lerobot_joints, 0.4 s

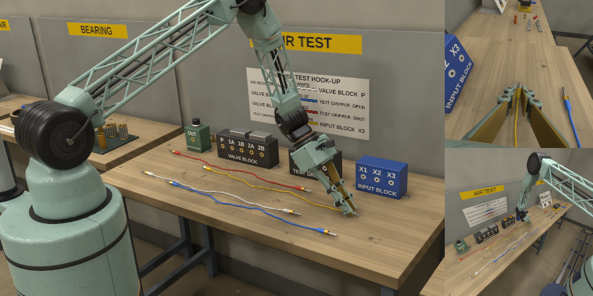R joints 10 66 96 107 -40 -28, 798 -341 30, -5 -61 -79, -100 8 0, 12. Torso joints 321. Base. Camera -595 -1039 909, 70 60 -38, 62 -78 -10
{"j1.pos": 9.7, "j2.pos": 66.0, "j3.pos": 96.5, "j4.pos": 106.9, "j5.pos": -39.7, "j6.pos": -28.0, "grip.pos": 7, "t1.pos": 321.4, "forward.pos": 0.0, "left.pos": 0.0, "turn_left.pos": 0.0}

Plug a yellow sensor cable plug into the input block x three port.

{"j1.pos": 10.1, "j2.pos": 63.9, "j3.pos": 97.8, "j4.pos": 105.2, "j5.pos": -38.9, "j6.pos": -29.8, "grip.pos": 0, "t1.pos": 321.5, "forward.pos": 0.0, "left.pos": 0.1, "turn_left.pos": 0.0}
